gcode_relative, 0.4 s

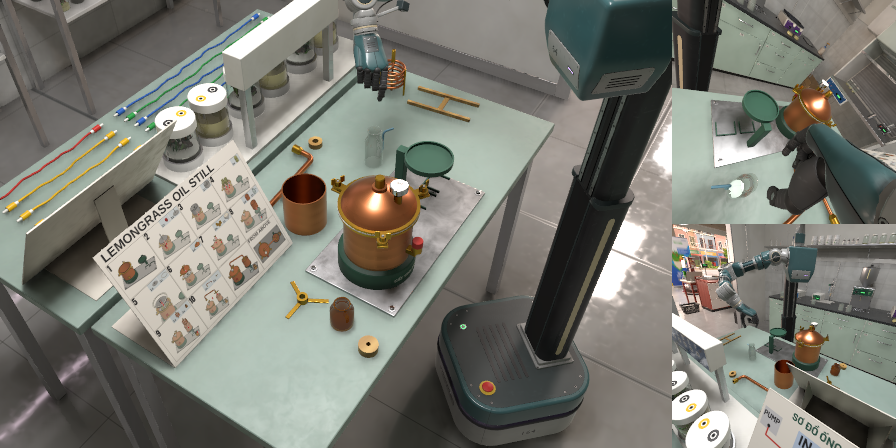R 378 -340 246, -1 1 -100, -3 100 1, 31, tips 15 15 124, 15 79 125, 6 43 75, -10 40 66, -21 39 60. Base. Camera 745 1028 1250, -13 -68 -73, -98 20 -1

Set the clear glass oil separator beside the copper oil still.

G91 G1 X-0.2 Y-0.3 Z-81.9 A-0.2 B0.1 C11.0 S31.2
